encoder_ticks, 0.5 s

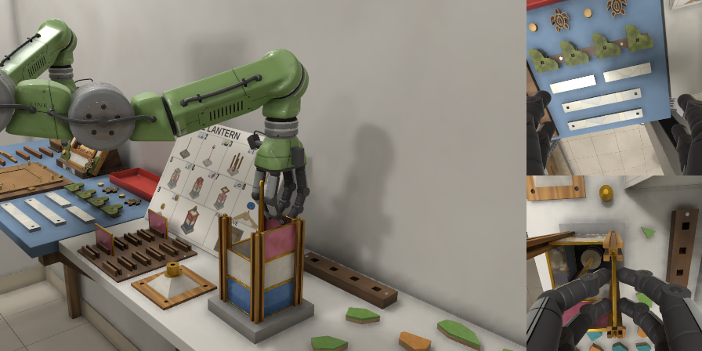R joints 8 27 40 39 130 134 110, 628 -275 191, 1 -1 -100, 98 21 0, 5, tips 18 -10 147, 18 11 147, -18 10 147, -18 -10 147. L joints 36 -36 88 65 72 -162 126, 359 401 224, 0 0 -100, 0 -100 0, 126, tips 18 74 147, 18 -74 147, -18 -74 147, -18 74 147. Torso joints 841. Base. Camera 158 -1080 561, 45 84 -30, 88 -47 1
2138,2356,2502,2492,3529,3567,3304,5,18,-10,147,18,11,147,-18,10,147,-18,-10,147,2462,1637,3054,2790,2869,208,3479,126,18,74,147,18,-74,147,-18,-74,147,-18,74,147,841,0,0,2048

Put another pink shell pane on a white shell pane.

2138,2356,2509,2490,3523,3576,3298,13,18,-13,147,18,14,147,-18,14,147,-18,-13,147,2462,1636,3054,2791,2869,208,3479,126,18,74,147,18,-74,147,-18,-74,147,-18,74,147,841,0,0,2048
